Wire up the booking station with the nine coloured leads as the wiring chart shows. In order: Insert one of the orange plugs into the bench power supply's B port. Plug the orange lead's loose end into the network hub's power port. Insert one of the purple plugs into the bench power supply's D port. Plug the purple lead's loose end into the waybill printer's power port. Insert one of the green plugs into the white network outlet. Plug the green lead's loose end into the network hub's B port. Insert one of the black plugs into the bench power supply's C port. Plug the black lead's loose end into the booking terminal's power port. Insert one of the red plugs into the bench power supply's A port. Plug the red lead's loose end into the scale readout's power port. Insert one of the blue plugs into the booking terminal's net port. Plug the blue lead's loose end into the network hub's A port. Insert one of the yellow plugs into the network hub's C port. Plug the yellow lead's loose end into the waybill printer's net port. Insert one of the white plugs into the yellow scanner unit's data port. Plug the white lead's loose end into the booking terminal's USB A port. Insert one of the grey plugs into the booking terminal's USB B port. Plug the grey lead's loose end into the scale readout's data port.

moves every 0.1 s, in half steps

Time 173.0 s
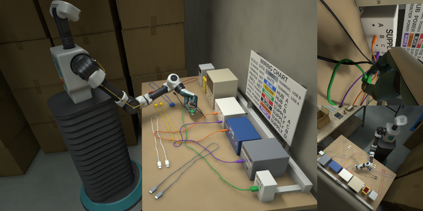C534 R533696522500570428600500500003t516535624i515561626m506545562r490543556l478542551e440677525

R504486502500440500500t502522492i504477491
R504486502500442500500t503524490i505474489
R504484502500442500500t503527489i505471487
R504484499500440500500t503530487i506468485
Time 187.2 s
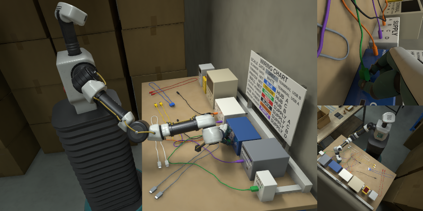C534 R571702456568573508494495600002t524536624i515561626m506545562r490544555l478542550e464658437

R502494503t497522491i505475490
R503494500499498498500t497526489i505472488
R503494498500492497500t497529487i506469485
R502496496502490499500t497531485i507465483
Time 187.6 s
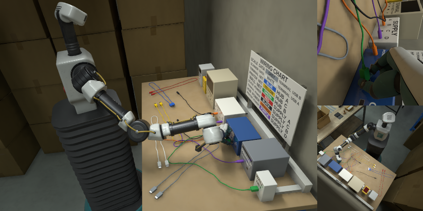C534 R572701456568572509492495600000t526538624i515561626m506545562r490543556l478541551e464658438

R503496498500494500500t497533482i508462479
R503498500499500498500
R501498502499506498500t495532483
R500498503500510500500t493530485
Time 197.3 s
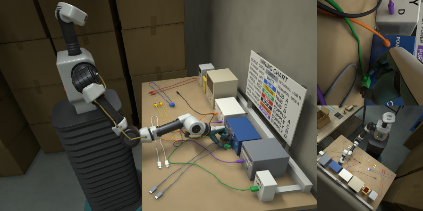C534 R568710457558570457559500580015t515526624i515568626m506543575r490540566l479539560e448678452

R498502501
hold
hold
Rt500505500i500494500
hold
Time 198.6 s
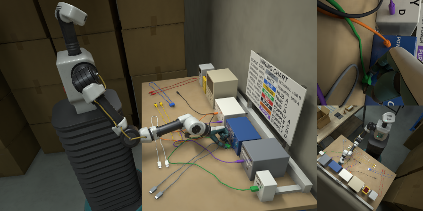C534 R568710458558569458559499581003t515533624i516559626m507544572r490540564l479539558e448678453

Ri506471486m500500497r500500497l501500497
Rm500500497r500500497
Rm500500497r500500497l501501498
Rt503528489m500500497r500500497l500500498
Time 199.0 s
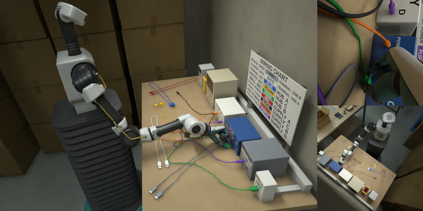C534 R568710458558569458559500580003t515534624i516559626m507544568r490540560l479539555e448678453

hold
R497496500m500500497r500501497l500500498
R494484499
R492468499t504528488m500500497l500501499
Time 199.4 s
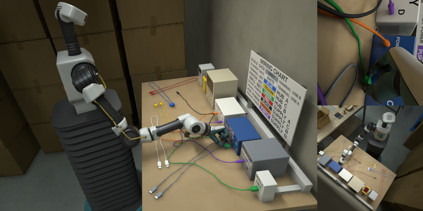C534 R568709457558570457559500580003t514533624i516559626m507544565r490541557l479539552e448678452

R489444499499494498500t503521492i504478491m500500497r500501499l500501499
R485432497500484500500t502513496i502486495m500501498l500501499
R479436493500466500500r499501499l500501499
R474452490500452500500t503516495i503483493r499501499l500501499
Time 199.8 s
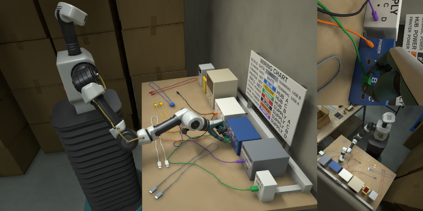C534 R566698457562569464550500587004t515533624i516559626m507545563r490542556l478541551e447675443

R473462488500444500500t503519493i504480492
R474466490500442500500t503522492i504477491l500501500
R478470492501446502500t503525490i503475489r500501500
R481474492501452502500t504527489i503472487
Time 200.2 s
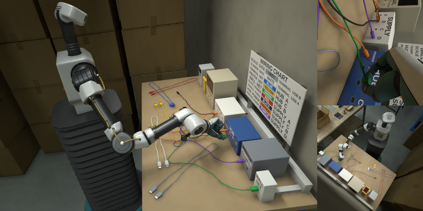C534 R561692456571570492510500599004t514533624i516559626m507545563r490543556l478542551e447664425

R485476494500462500500t505529488i505471486
R489480496502472499500
R493488498503484500500t504526490i505474488
Rt503518494i503482493m500500499r500500499l500500499
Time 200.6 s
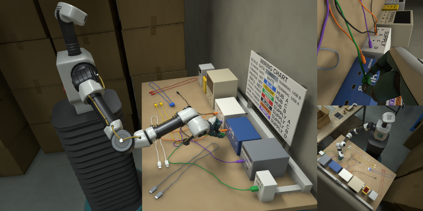C534 R559689455572569505493500600004t515533624i516559626m507545563r490543556l478542551e449657420

Rt502513496i502487495
hold
Rl501500500
hold
B500501499
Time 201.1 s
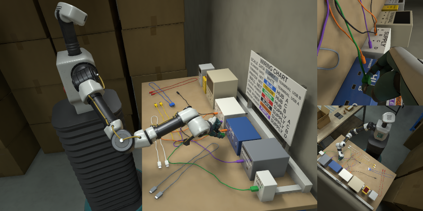C534 R559689455572569506493499600004t515533624i516559626m507545562r490543555l478542550e449657420

B500502498
hold
hold
hold
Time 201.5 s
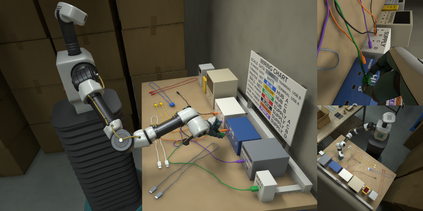C534 R559689455572569505493499600004t515533624i516559626m507545562r490543555l478542550e449657420

hold
hold
hold
hold
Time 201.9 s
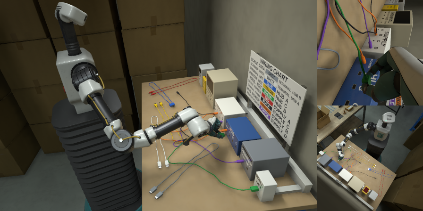C534 R559689455572569505493499600004t515533624i516559626m507545562r490543555l478542550e449657420

hold
hold
hold
R504514502500498500500
R512534503501494502500
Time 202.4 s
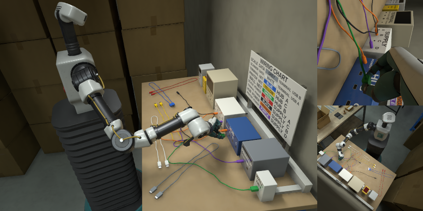C534 R559691455572569506492499600004t515533624i516559626m507545562r490543555l478542550e449657421

R521550504503492500500
R524552504503492500500
R524538504
R519520505500498500500
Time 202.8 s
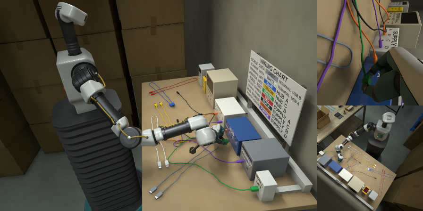C534 R565701456571570511488497599004t515533624i516559626m507545562r490543555l478542550e456660430

R510504503t502515495i503484494m500500501
Rt502514496i502486495
R497496500
hold
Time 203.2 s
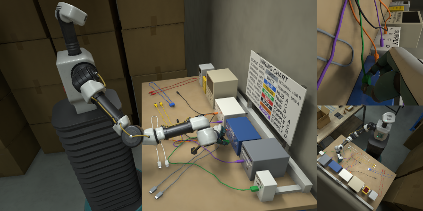C534 R566702456571570511488498599004t515532624i516559626m507545563r490543555l478542550e457660432

hold
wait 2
R496494501
hold
R496494501
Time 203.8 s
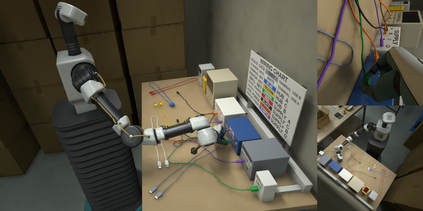C534 R565701456571570511488498599004t515532624i516559626m507545563r490543555l478542550e457660432

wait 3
R500496503
R504496502
R505496503
R507496502
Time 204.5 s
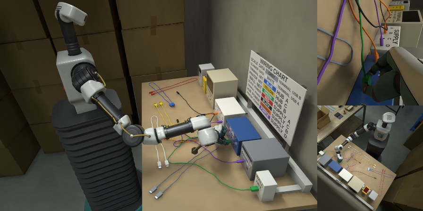C534 R566702456571570510488498599004t515532624i516559626m507545563r490543555l478542550e458660433

R504496502
R504496502
R505494503
R507494502500498500500
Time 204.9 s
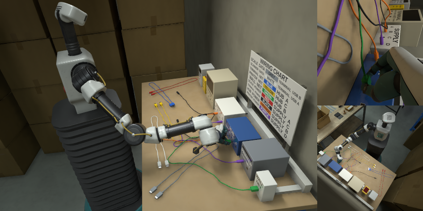C534 R568702456571570511488498599004t516532624i516559626m507545563r490543555l478542550e460660435

Rt501515495i503485495
Rt500518494i503482493
Rt501521492i504479491
R501496502t501524491i504476490
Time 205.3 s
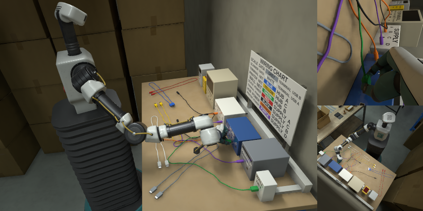C534 R568701456571570511487497599004t516533624i516559626m507545563r490543555l478542550e461659435

Rt502526489i505474488
Rt502529488i503471486
hold
R501496502t503531486i507468484
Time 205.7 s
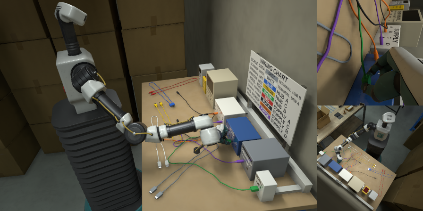C534 R568701456571570511487498599003t516533624i516559626m507545563r490543555l478542550e461659435

Rt503534484i506466482
R504496502500502500500t503534483i506466481
R508496501
R512496503i507465481
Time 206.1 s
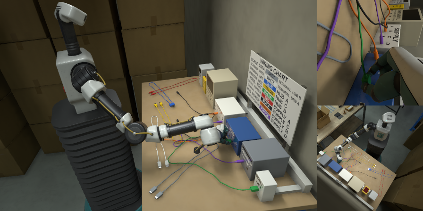C534 R569701456571570511488497599003t516534624i516559626m507545563r490543555l478542550e462659436

R511496504t503533484
R512494503499498498500
R513496500
R514496502
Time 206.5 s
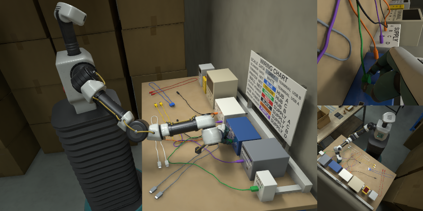C534 R570701456570570511486498599003t517534624i516559626m507545563r490543555l478542550e464658438

R517496502
R517496502
R515498503
R512496503
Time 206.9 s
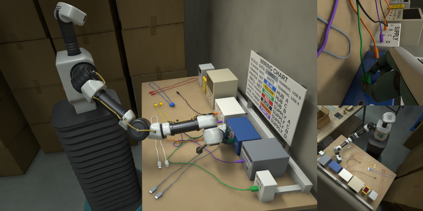C534 R571702456570570511486498599003t517534624i516559626m507545563r490543555l478542550e465657439

R514496502
R512496503
R504496502
R494496502
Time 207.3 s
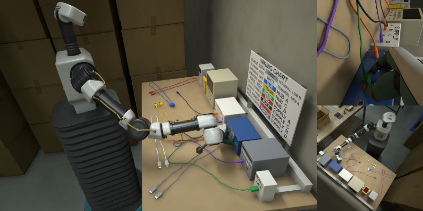C534 R571701456570570511486498599003t517534624i516559626m507545563r490543555l478542550e465657439

R493496501
R494496502500502500500
Rt503530486i506468483
Rt502524490i505474488m500500499
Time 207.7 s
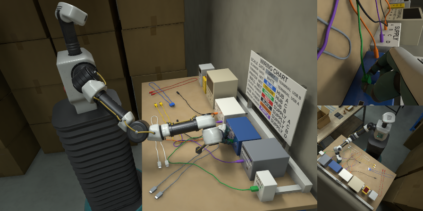C534 R571702456571570511487498599003t516534624i516559626m507545563r490543555l478542550e463658437

Rt501517495i503481493
Rt501516495i503483494
hold
R494496499
Rt502519493i502481492
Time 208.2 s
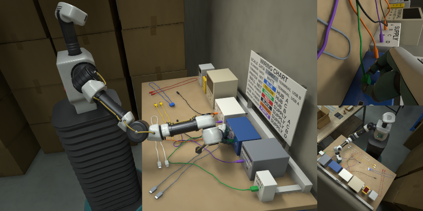C534 R570701456571570511487498599004t516533624i517559626m507545562r490543555l478542550e463658437

Rt502522492i502477490m500500501
Rt503525490i504474488
Rt503529487i502471485
R493498501500500500500t504532485i498468483
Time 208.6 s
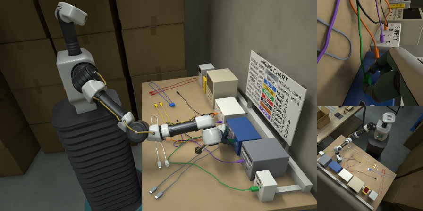C534 R570702456570570511487498599003t514533624i518559626m507545563r490543555l478542550e463658437

Rt504518493i501481492
Rt503501500i504496499
Rt503498500i505501500
Rt502496500i503504500
